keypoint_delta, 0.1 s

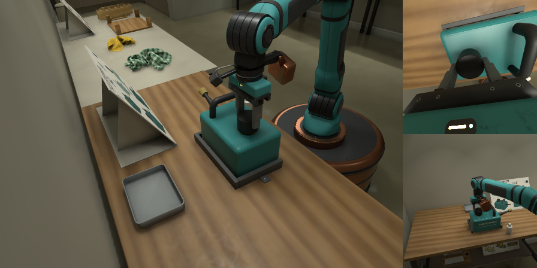R 88 422 595, 0 100 0, -49 0 87, 58. Camera 583, -5 62 79, 100 9 0

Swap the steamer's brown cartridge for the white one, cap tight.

R500500500495501511505501490
